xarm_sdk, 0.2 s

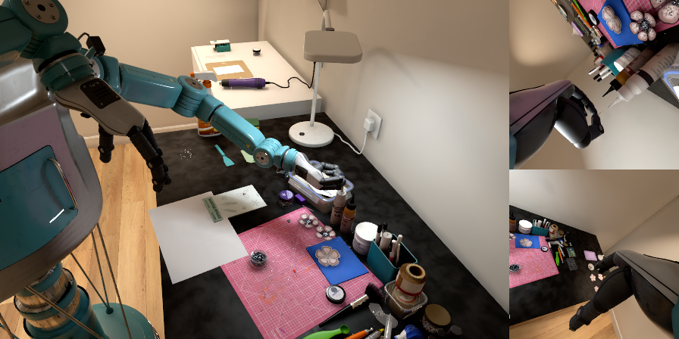R 404 71 443, 0 0 -100, 100 0 0, 96, tips 15 -12 123, 21 106 124, 4 106 125. L 613 564 179, 78 62 -3, -62 78 1, 0, tips 18 -38 106, 19 -53 107, 6 -44 69. Camera 771 -201 754, -40 69 -60, 87 50 0
right.set_servo_cartesian([403.7, 70.7, 442.6, -180.0, 0.0, 90.0])
right.set_gripper_position(850)
right.move_thumb(15.0, -12.0, 123.1)
right.move_index(21.2, 105.6, 124.3)
right.move_middle(4.0, 106.3, 125.3)
left.set_servo_cartesian([612.8, 563.6, 178.6, 149.3, 88.3, -172.2])
left.set_gripper_position(0)
left.move_thumb(17.6, -37.6, 106.0)
left.move_index(19.0, -52.8, 107.4)
left.move_middle(6.4, -43.5, 69.4)

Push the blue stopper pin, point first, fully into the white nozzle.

right.set_servo_cartesian([403.5, 70.8, 442.7, -180.0, 0.0, 90.0])
left.set_servo_cartesian([614.5, 564.5, 176.0, 152.6, 82.0, -169.4])
left.move_thumb(17.7, -39.2, 105.1)
left.move_index(18.9, -51.5, 106.7)
left.move_middle(6.3, -43.5, 69.9)
